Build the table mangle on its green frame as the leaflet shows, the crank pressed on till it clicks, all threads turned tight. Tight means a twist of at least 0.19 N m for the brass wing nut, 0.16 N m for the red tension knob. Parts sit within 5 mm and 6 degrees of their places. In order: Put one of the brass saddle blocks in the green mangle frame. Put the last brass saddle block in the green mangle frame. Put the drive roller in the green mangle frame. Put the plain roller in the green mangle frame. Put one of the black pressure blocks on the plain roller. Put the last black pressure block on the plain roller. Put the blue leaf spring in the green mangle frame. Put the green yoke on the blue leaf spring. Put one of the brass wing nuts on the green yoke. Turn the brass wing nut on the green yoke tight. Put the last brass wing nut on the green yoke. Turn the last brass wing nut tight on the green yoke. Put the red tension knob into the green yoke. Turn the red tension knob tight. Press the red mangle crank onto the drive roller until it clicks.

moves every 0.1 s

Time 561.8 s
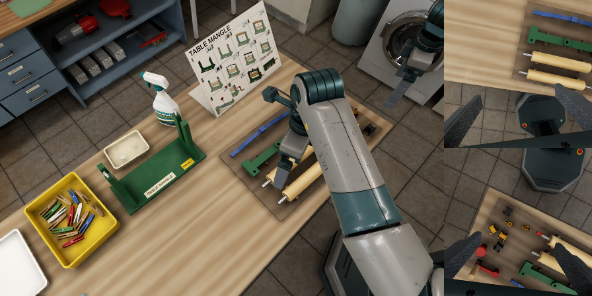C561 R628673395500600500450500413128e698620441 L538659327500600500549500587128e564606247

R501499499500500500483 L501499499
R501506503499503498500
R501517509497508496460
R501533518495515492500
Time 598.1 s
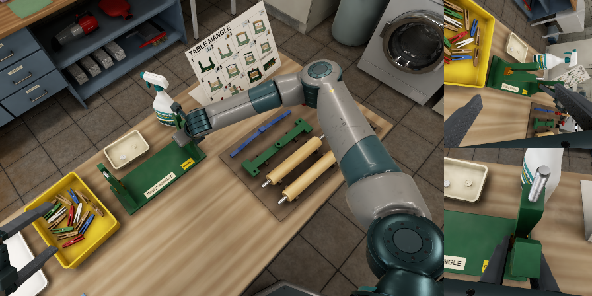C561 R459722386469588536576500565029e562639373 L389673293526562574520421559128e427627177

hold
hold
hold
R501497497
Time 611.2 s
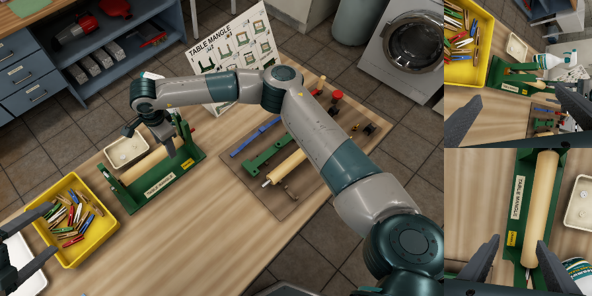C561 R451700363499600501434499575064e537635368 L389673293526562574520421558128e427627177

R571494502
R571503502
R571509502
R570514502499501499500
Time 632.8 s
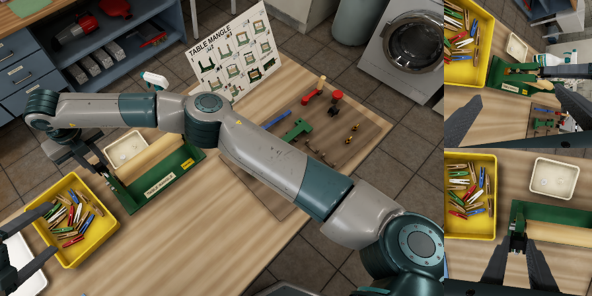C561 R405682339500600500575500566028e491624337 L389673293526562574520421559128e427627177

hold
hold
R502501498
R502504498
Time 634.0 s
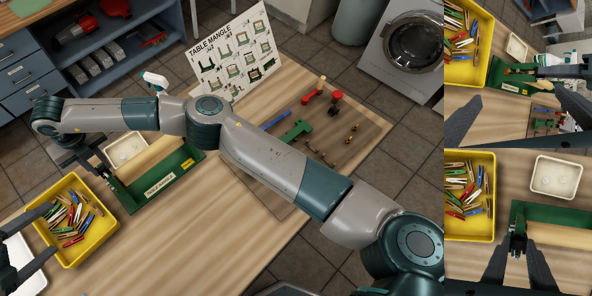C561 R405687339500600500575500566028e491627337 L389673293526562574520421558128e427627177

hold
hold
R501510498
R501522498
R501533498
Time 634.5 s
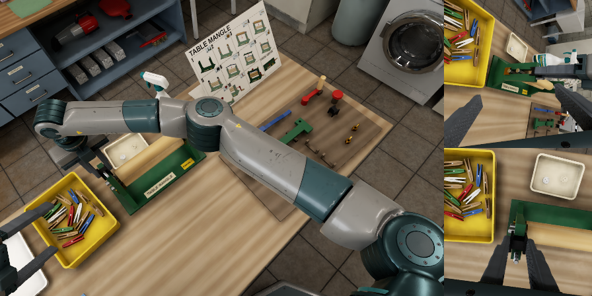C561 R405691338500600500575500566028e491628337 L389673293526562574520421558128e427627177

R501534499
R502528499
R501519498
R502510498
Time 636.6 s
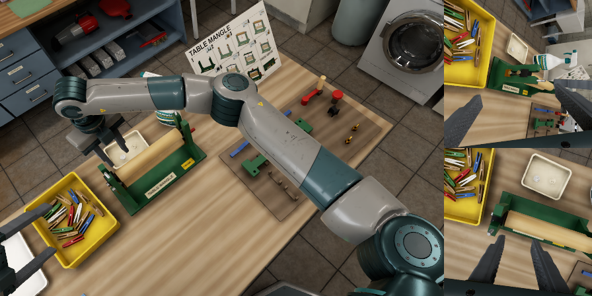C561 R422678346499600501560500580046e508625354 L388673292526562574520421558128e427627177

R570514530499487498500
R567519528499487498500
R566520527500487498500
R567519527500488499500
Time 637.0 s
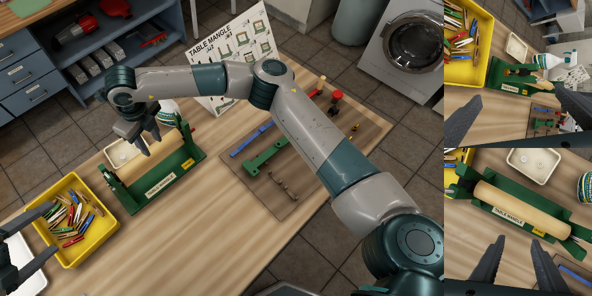C561 R445683356500600500548500588046e529629366 L389673293526562574520421559128e427627177

R569518527500488499503
R570517528499488499500
R569518528499488499500
R567518528499488500500
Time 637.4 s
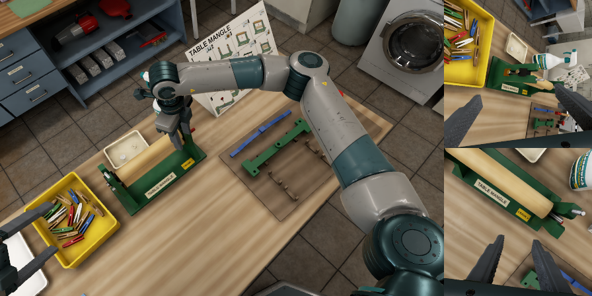C561 R467689365500600500535500594049e551630373 L389673293526562574520421558128e427627177

R566518528500488500500
R566517528500489500500
R567517527500489499500
R568517527500488499500
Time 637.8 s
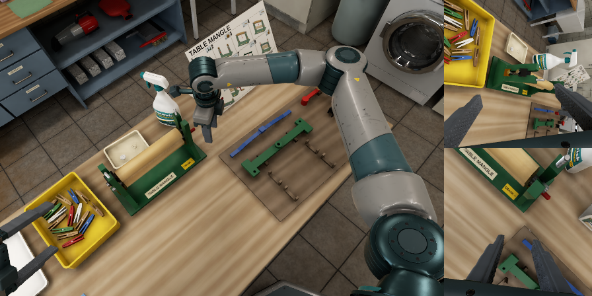C561 R488696374500600500523500597049e574630375 L389673293526562574520421558128e427627177

R568517527500488499500
R567517528500488500500
R567517528500488500500
R567517528500488500500
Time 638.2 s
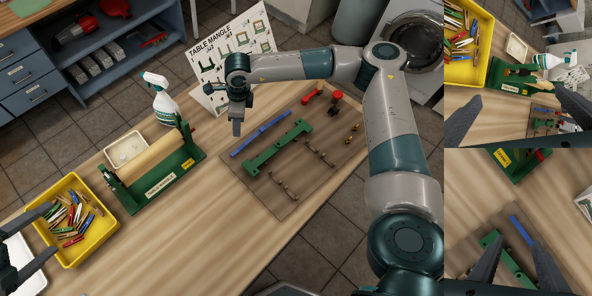C561 R510702383500600500509500600049e594626373 L389673293526562574520421558128e427627177

R567517528500488500500
R567517528500489500500
R567517528500489500500e543485486
R567517528501489500500
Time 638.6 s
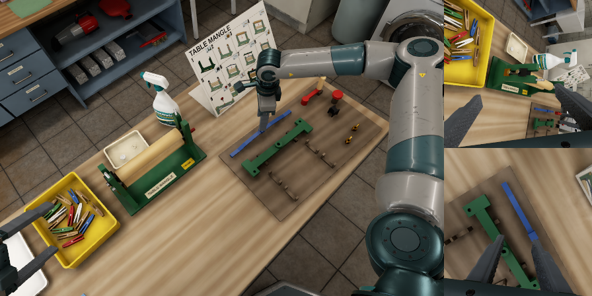C561 R532708392500600500496500600049e611620368 L389673293526562574520421558128e427627177

R567517528501488500500
R567517528501488500500
R567517528500488500500
R567517528500488500500
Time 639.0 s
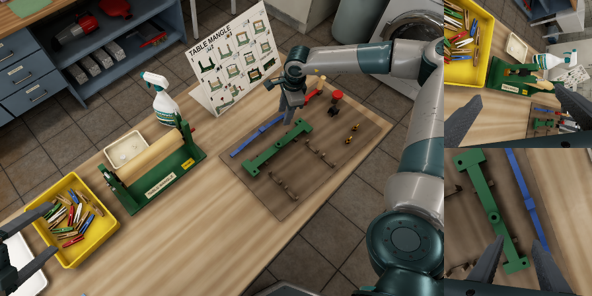C561 R553714402500600500482500598049e623615362 L389673293526562574520421558128e427627178

R567517528500488500500
R567517528501488500500e517496490
R568517528501489500500e514499492
R567517528501489500500e512502493
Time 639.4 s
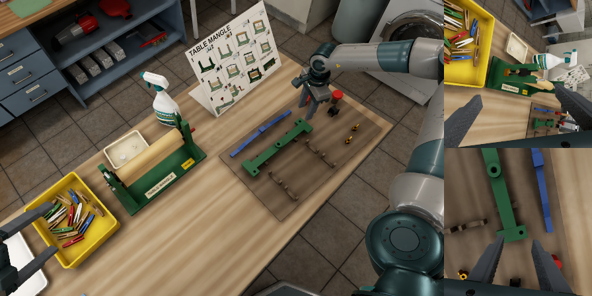C561 R575720411500600500469500595049e629612358 L389673293526562574520421559128e427627178

R567517528501488500500e509504495
R567517528501488500500
R565516527501488499500
R556514523501490499500
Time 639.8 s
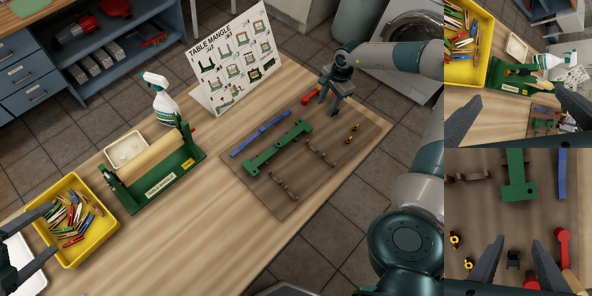C561 R596726420499600500457500590049e632613357 L389673293525562574520421559128e427627178

R544510518501492499500
R527506511
hold
hold
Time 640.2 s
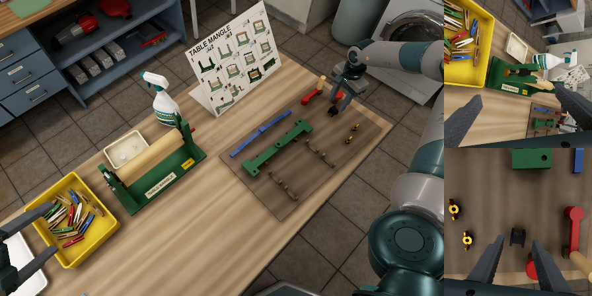C561 R608729425500600500451500587049e632615357 L389673293526562574520421559128e427627178

hold
R501498498500500500500
hold
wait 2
R500508499
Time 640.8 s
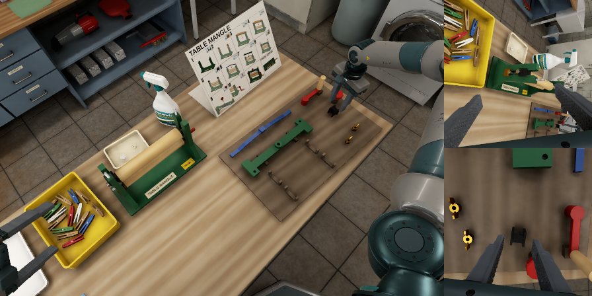C561 R608729425500600500451500587049e632615357 L389673293526562574520421559128e427627178

R500517499
R500522499
R500519499
R501512499
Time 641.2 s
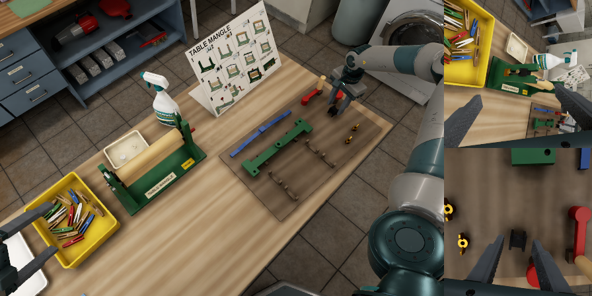C561 R608735425500600500451500587049e629618359 L389673293526562574520421559128e427627178

hold
hold
hold
R500498499500500500460
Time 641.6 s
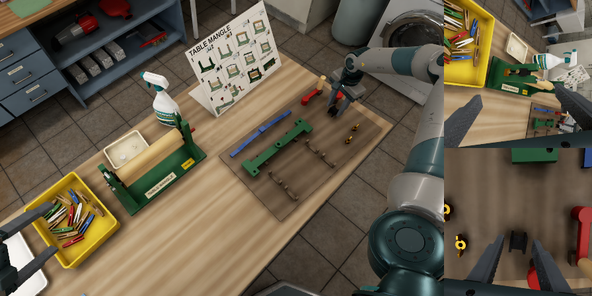C561 R608737425500600500451500587049e629618359 L389673293525562574520421559128e427627178

R500498499500500500460
R500498499500500500463
hold
hold
hold
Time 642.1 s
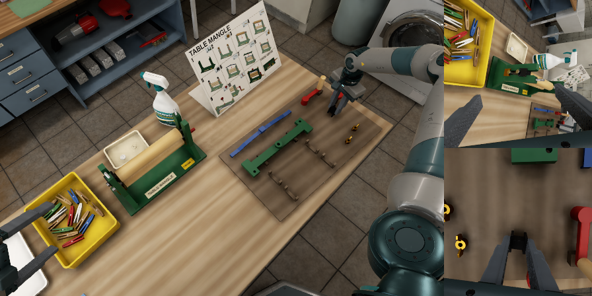C561 R608737425500600500451500587028e629618359 L389673293526562574520421559128e427627178

R501491498
R498483498e506497496
R485475494500504500500e507493495
R469471490500508500500e504492497
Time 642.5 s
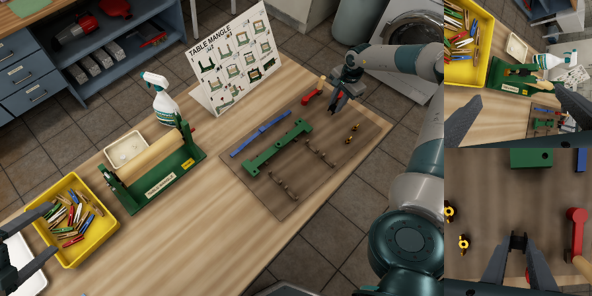C561 R606732424500600500453500588028e631617358 L389673293526562574520421559128e427627178

R453470485500513500500
R443471483500515500500
R436473481500517500500
R434474480500517500500
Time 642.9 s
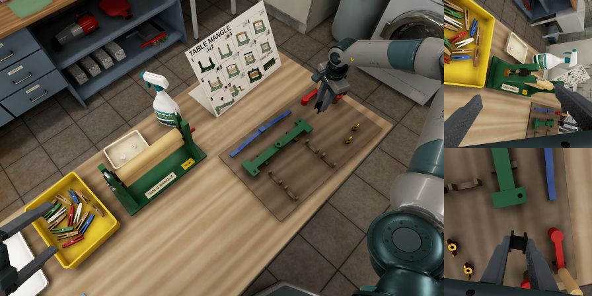C561 R587723420501600500468500595028e630613358 L389673293526562574520421559128e428627178

R434474480500517500500
R434474480499518501500e482507511
R435474480499518501500
R434474480500518501500
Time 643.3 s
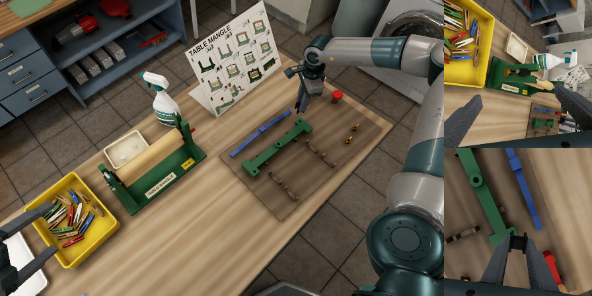C561 R565715414500600500488500599028e625614361 L389673293526562574520421559128e427627178

R434474480500518500500
R434474480500518500500
R434474480500518500500
R434474480500517500500
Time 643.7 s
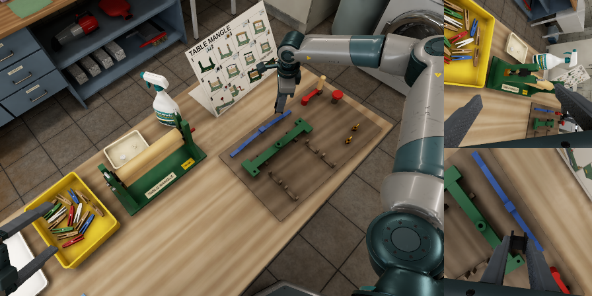C561 R544707408501600500508500600028e617617366 L389673293526562574520421559128e427627178

R434474480500517500500
R434474480500517500500
R434474480500518501500
R435474480500518501500
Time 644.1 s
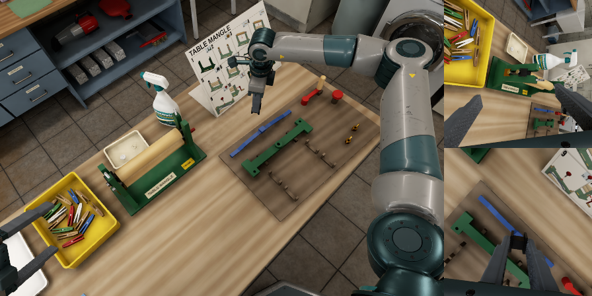C561 R522699402500600500527500596028e603622371 L389673293525562574520421559128e427627178

R434474480500518501500
R434473480500517500500
R434474480500517500500e436509508
R434474480500518500500e433505505
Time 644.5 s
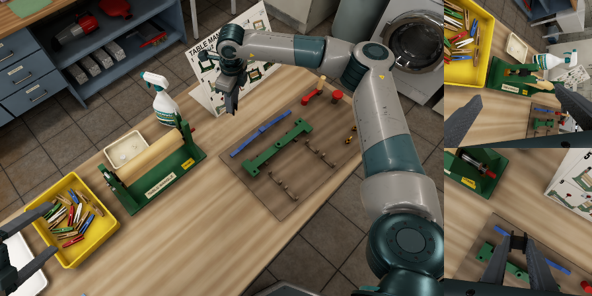C561 R500691397500600499546501589028e585627374 L389673293525562574520421559128e427627177

R434473480501518500500e432502502
R434473480501518500500e431504498
R435473480501517500500e429501495
R435474479500517500500
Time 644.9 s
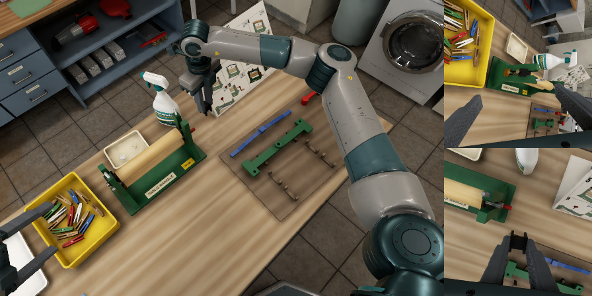C561 R478683391500600499563500578028e564628375 L389673293525562574520421559128e427627177

R437477480501517500500
R442482482501515501500
R459496487501511501500
R477509491
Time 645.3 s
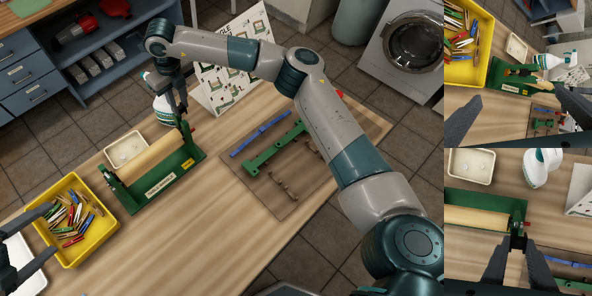C561 R461679386500600500574500567028e545627371 L388673293526562574520421558128e427627177

R492512496
R499508498
R501502499500501500500
hold
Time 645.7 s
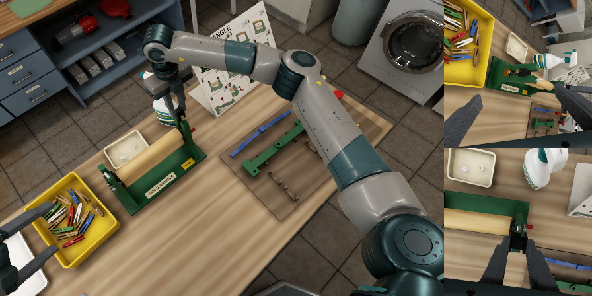C561 R460682386500600500575500566028e543628371 L389673293525562574520421559128e427627177

hold
hold
R501501498500499500500
R502504498500498500500
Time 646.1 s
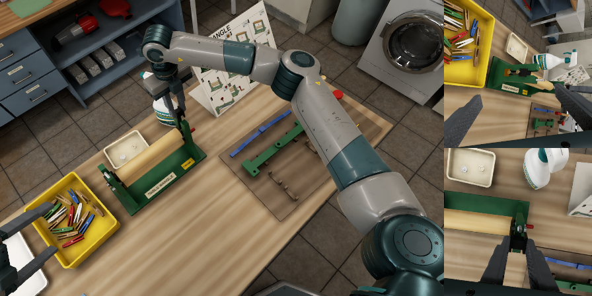C561 R459682386500600500575500566028e543628371 L389673293526562574520421559128e427627177

R502507498
R501509498
R501509498
R500509498
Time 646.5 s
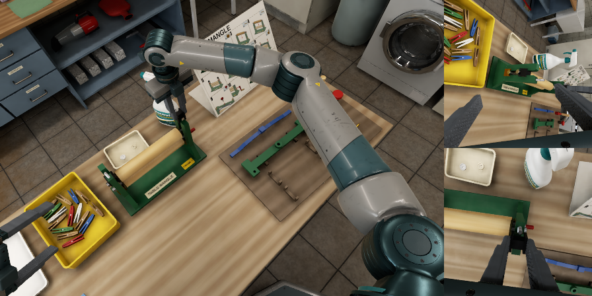C561 R460685386500600500574500567028e543629371 L389673293526562574520421559128e427627177

R501506498
hold
hold
hold
hold
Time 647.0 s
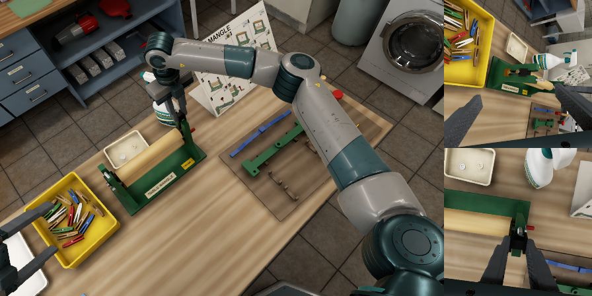C561 R460687386500600500574500567028e543630371 L389673293526562574520421559128e427627177

R501511499
R501522499
R501532499
R500533498
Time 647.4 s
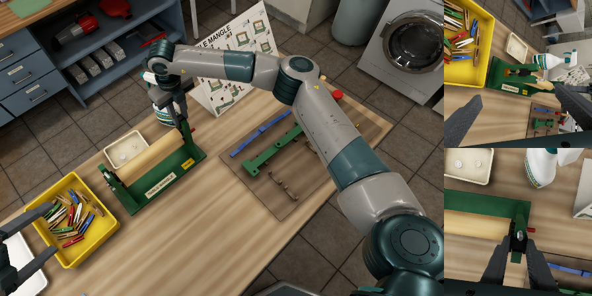C561 R460694386501600499574500567028e544632371 L389673293526562574520421559128e427627177

R501528498
R501520498
R501511498
hold
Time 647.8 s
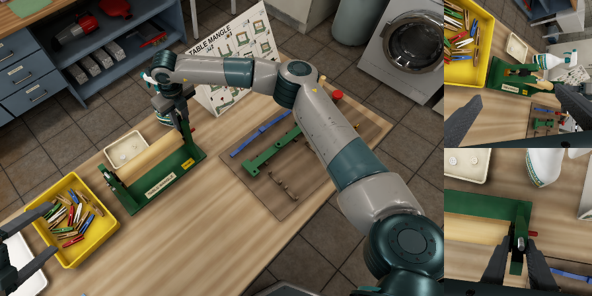C561 R460701386500600500574500567028e544636370 L389673293526562574520421559128e427627177

hold
hold
hold
R501499499500500500513
hold
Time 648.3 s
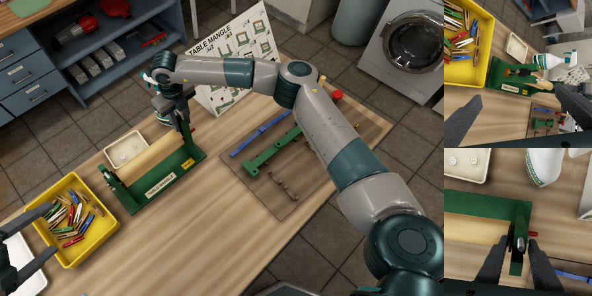C561 R460701386500600500574500567041e544636370 L389673293526562574520421559128e427627177

hold
R500498498
R501491498
R501478498500499500500
R503463499500495500500
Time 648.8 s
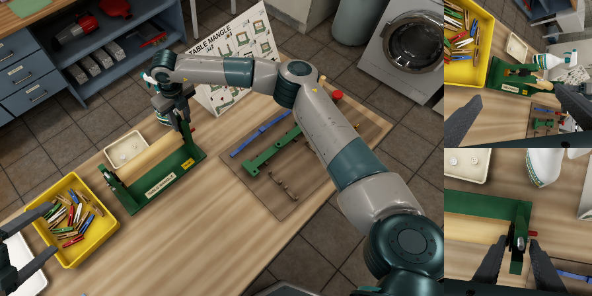C561 R460699386500600499574500567041e544635370 L389673293526562574520421559128e427627177

R506452500500489500500
R513452502500483500500
R522460503500478500500
R532474505500476500500
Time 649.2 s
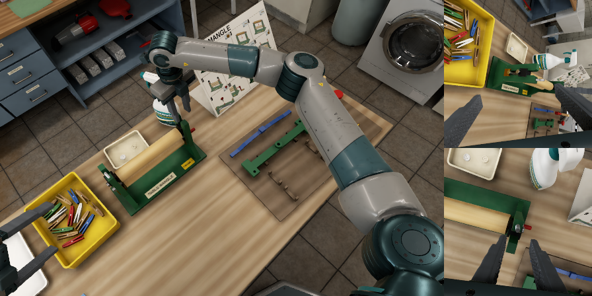C561 R463685387500600500563500578041e546630372 L389673293526562574520421558128e427627177

R540488508500475500500
R546502510500475500500
R549515510500474500500
R550525510500474500500
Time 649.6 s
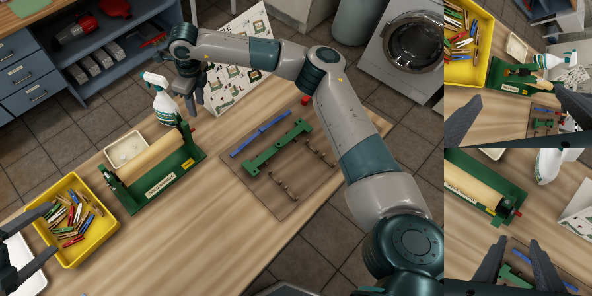C561 R476684390500600500538500592041e560629374 L389673293526562574520421558128e427627177

R549531509500474500500
R548535509500474500500
R547537509500474500500
R547538510500475500500
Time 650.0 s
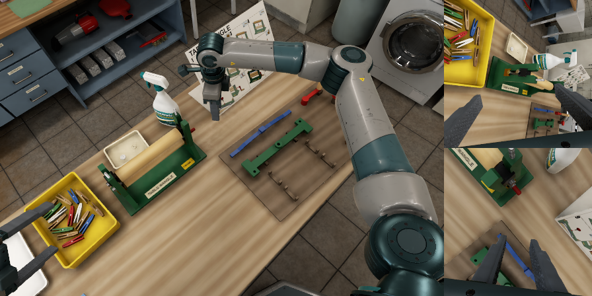C561 R492695393500600500509500600041e576630375 L389673293526562574520421558128e427627177

R547539510500475500500
R548539510500475500500
R548539509500474500500
R547538509500474500500
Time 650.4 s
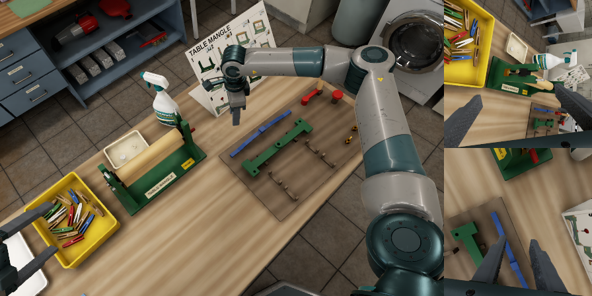C561 R507709397500600500481500598041e589629374 L389673293526562574520421558128e427627177

R547538509500474500500
R547538510500474500500
R547538510500474500500
R544536509500476500500
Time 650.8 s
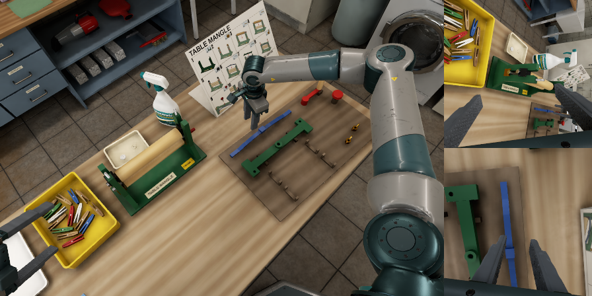C561 R522722400500600500453500588041e599627372 L389673293526562574520421559128e427627177

R538530508500480500500
R528521505500485500500
R516511503
hold
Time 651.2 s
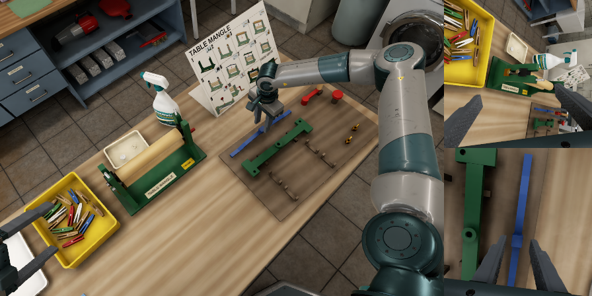C561 R532730402500600500437500577041e603625371 L389673293526562574520421559128e427627177

hold
R501499499
hold
R501500498
R501508498
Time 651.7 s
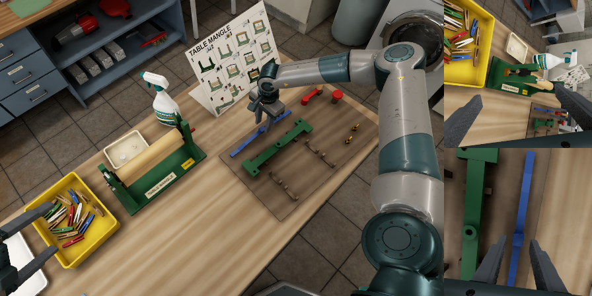C561 R533731402500600500436500577041e603625371 L389673293526562574520421559128e427627177

R500516498
R500520498
R500519498
hold
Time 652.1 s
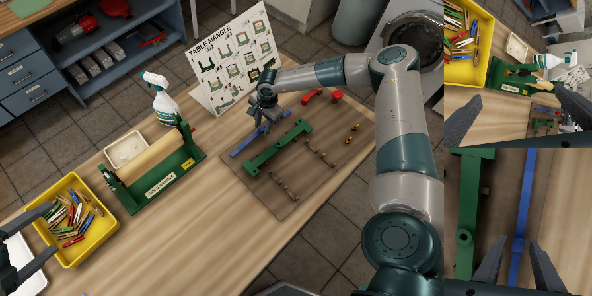C561 R533737402500600500436500577041e601627371 L389673293526562574520421559128e427627177

R501505499
hold
hold
hold
R500499499501500500460
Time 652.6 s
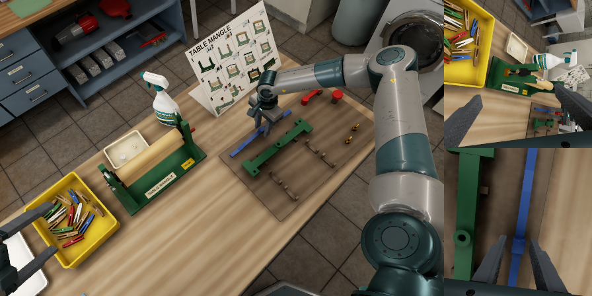C561 R533738402500600500436500577041e601628371 L389673293525562574520421559128e427627177

hold
hold
R501499498500500500500
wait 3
R500491499
R498483498
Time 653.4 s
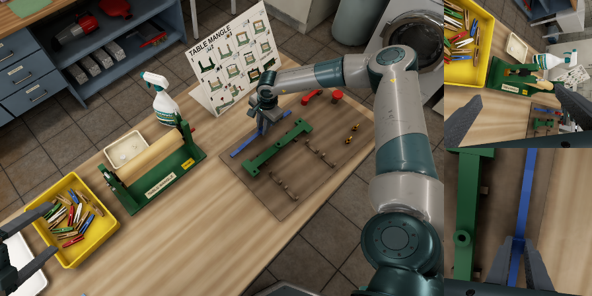C561 R533738402500600500436500577020e601628371 L389673293526562574520421559128e427627177

R490471495
R479464490
R465458484
R455457480500499500500
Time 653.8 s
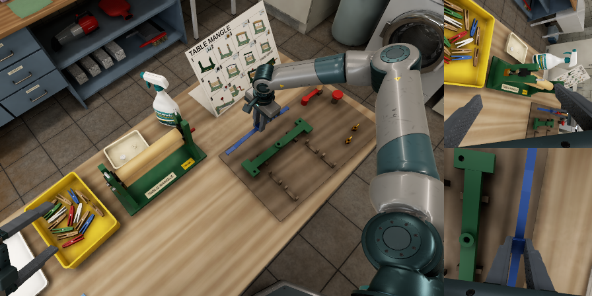C561 R527728400500600500436500577020e601627371 L389673293525562574520421559128e427627177

R450457477
R449457477e466507507
R448457476
R448456476
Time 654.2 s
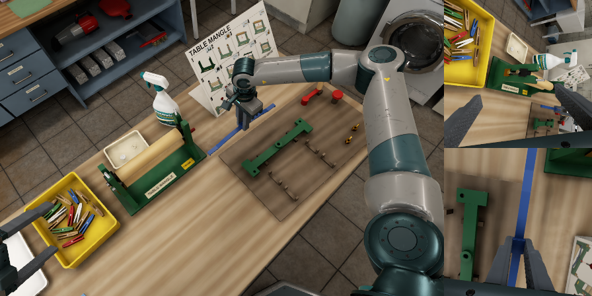C561 R511715393500600500436500577020e592629373 L389673293526562574520421559128e427627177

R448457476500499500500
R448457477
R448458477
R448457476
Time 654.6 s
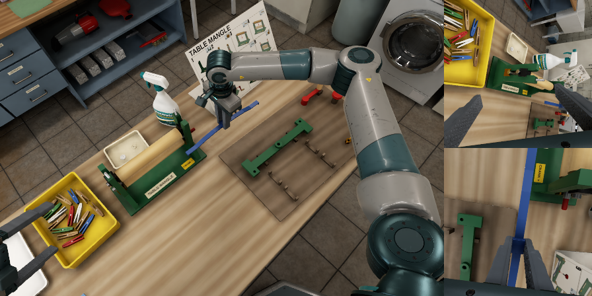C561 R493701386501600500435501576020e578631375 L389673293526562574520421559128e427627177

R448457476
R448457476500499501500
R448457476
R448458476e442489492
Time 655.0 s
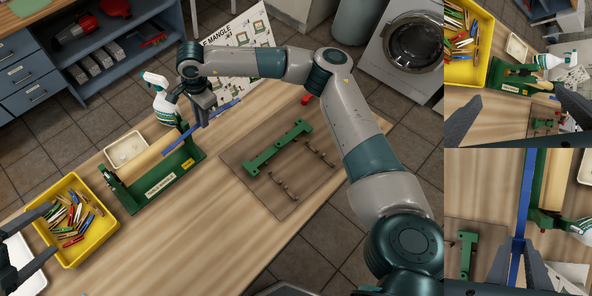C561 R476688379500600500435500576020e561630374 L389673293526562574520421559128e427627177

R447459476501499500500e440486489
R446461475e437486485
R444464474
R442470473500499501500
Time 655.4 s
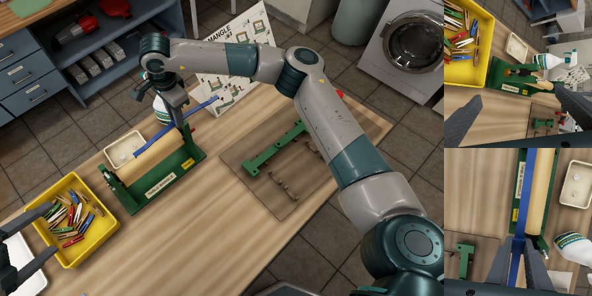C561 R458676372501600500434500575020e542626370 L389673293526562574520421559128e427627177

R440483472
R441495473
R449511476
R461524482501499500500
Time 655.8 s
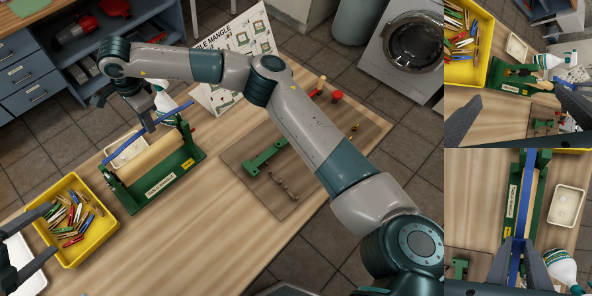C561 R439673364500600499434501575020e522624363 L389673293526562574520421559128e427627177

R478531489
R490530494
R498520498
hold
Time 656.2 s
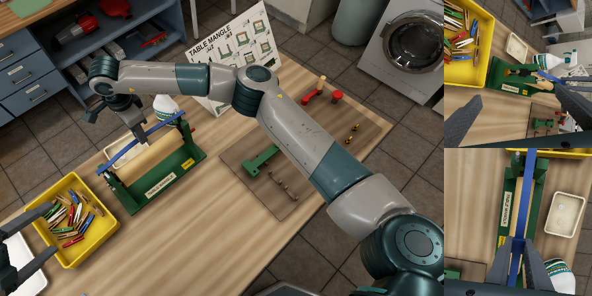C561 R433683362501600500433500574020e517628360 L389673293526562574520421559128e427627177

hold
hold
hold
hold
